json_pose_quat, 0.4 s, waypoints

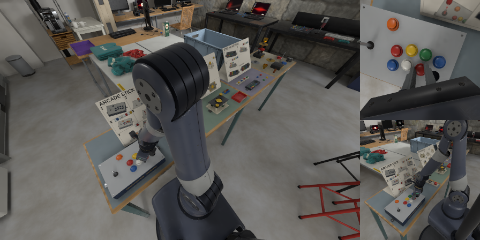R 352 125 74, 21 21 -95, 70 -72 0, 23. Camera 7 114 711, 55 -33 -77, -51 -86 0
{"arm": {"position": [0.352, 0.125, 0.074], "rotation": [0.058, -0.916, -0.370, -0.140], "gripper": 0.023}}

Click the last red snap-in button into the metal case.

{"arm": {"position": [0.351, 0.125, 0.069], "rotation": [0.058, -0.916, -0.370, -0.142], "gripper": 0.015}}
